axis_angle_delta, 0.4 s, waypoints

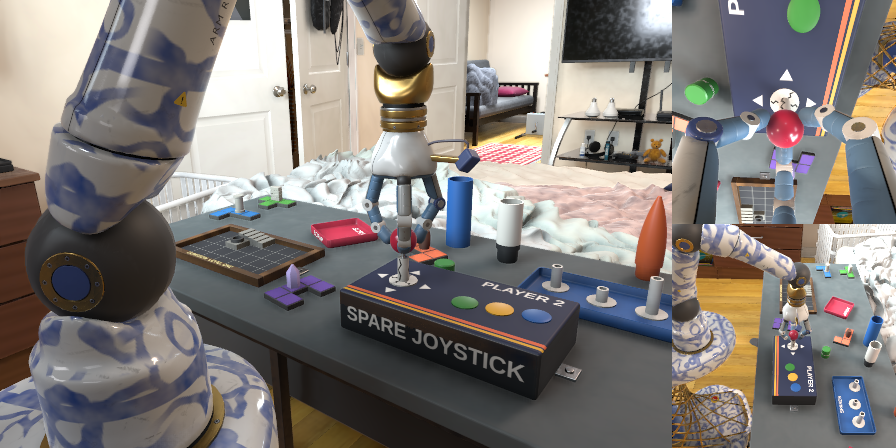R 411 -178 127, 0 0 -100, -68 74 0, 32, tips 0 -24 145, 22 12 146, -20 11 145. Base. Camera -249 -310 367, 90 31 -31, 32 -95 -4

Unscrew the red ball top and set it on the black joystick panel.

position: 0.0 0.0 0.2; rotation: 0.00 0.00 1.00 26.6; gripper: 1.7; thumb: 0.0 0.9 -0.4; index: -1.3 -0.7 -0.6; middle: 1.2 -0.5 -0.5
base: 0.0 0.0 0.0
